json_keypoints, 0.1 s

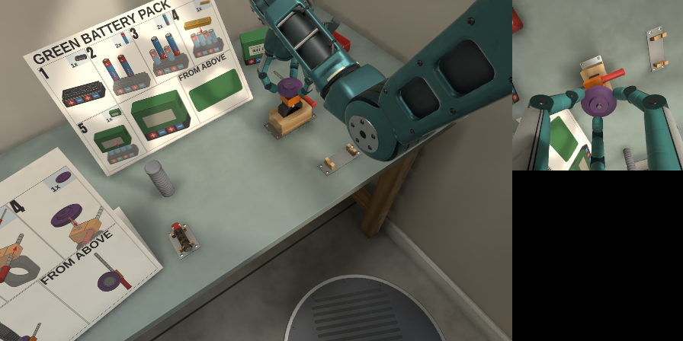R 508 127 125, -1 -1 -100, -90 44 0, 51, tips 0 -31 152, 30 18 152, -31 18 152. Base. Camera -61 233 650, 56 0 -83, -15 -98 -10
{"arm": {"points": [508.7, 127.6, 245.2, 539.7, 111.0, 125.1, 475.8, 142.7, 125.4], "thumb": [0.0, -31.4, 152.4], "index": [30.4, 17.6, 152.2], "middle": [-30.7, 17.7, 152.5]}, "base": [0.0, 0.0, 0.000]}

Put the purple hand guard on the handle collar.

{"arm": {"points": [508.6, 127.6, 235.3, 533.1, 114.4, 115.2, 482.5, 139.5, 115.4], "thumb": [0.0, -23.7, 150.0], "index": [20.8, 12.3, 149.4], "middle": [-21.3, 12.1, 149.8]}}
